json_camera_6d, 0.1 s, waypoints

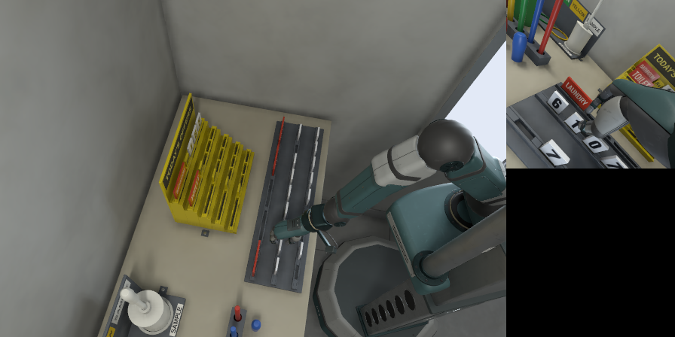R 87 222 1214, -11 50 86, -99 -6 -9, 10, tips 15 30 124, 16 65 125, 6 44 74. Base. Camera 1245, 3 -47 -88
{"arm": {"position": [0.087, 0.222, 1.214], "rotation": [-0.010, 0.863, -0.505, -0.994, -0.065, -0.091], "gripper": 0.010, "thumb": [0.015, 0.030, 0.124], "index": [0.016, 0.065, 0.125], "middle": [0.006, 0.044, 0.074]}, "base": [0.000, 0.000, 0.000]}

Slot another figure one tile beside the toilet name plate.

{"arm": {"position": [0.085, 0.224, 1.217], "rotation": [-0.014, 0.862, -0.507, -0.994, -0.068, -0.088], "gripper": 0.010, "thumb": [0.015, 0.029, 0.124], "index": [0.015, 0.065, 0.125], "middle": [0.007, 0.043, 0.073]}, "base": [0.000, 0.000, 0.000]}
